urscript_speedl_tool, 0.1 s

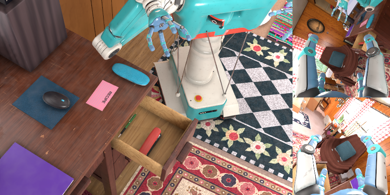R 108 864 762, 37 12 -92, -93 -2 -37, 117, tips 0 -65 124, 65 0 124, 0 65 124, -65 0 124. L 546 916 919, -84 7 -54, -51 27 82, 126, tips 0 73 123, 73 0 123, 0 -73 123, -73 0 123. Camera 1332, 3 84 53, 100 -3 0

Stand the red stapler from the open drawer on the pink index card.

speedl(in_tool([-0.100, -0.044, 0.157, 0.27, -0.40, -0.51]), a=5) # right
rq_move(50) # right
set_thumb([0.000, 0.022, -0.008]) # right
set_index([-0.043, 0.000, -0.008]) # right
set_middle([0.000, -0.043, -0.008]) # right
set_ring([0.043, 0.000, -0.008]) # right
speedl(in_tool([0.000, 0.000, 0.000, 0.00, 0.00, 0.00]), a=5) # left
rq_move(0) # left
set_thumb([0.000, 0.000, 0.000]) # left
set_index([0.000, 0.000, 0.000]) # left
set_middle([0.000, 0.000, 0.000]) # left
set_ring([0.000, 0.000, 0.000]) # left
